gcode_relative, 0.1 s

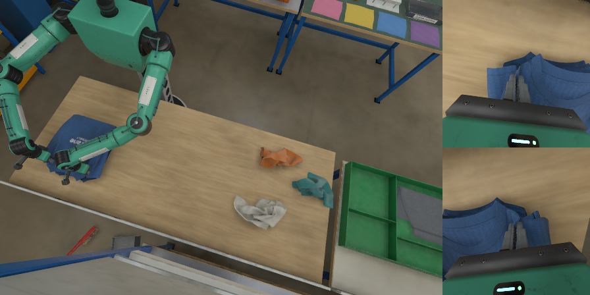R 716 -204 876, 0 0 -100, 1 -100 0, 4. L 715 10 879, 0 0 -100, 2 -100 0, 4. Base. Camera 844 722 2123, -38 -4 -93, -30 95 8

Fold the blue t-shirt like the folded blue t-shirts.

T1 G91 G1 X0.2 Y-0.1 Z4.8 A0.6 B0.1 C0.0 S5.8
T2 G91 G1 X0.2 Y0.1 Z4.9 A-0.5 B0.1 C0.0 S0.0
